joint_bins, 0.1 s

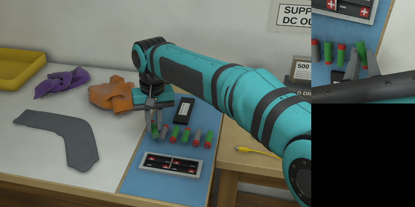R joints 26 12 89 0 78 18, 706 -318 56, 0 0 -100, 70 71 0, 17. Camera 206 343 684, 50 -67 -55, -81 -59 -2

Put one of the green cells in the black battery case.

127 124 134 128 127 93 0
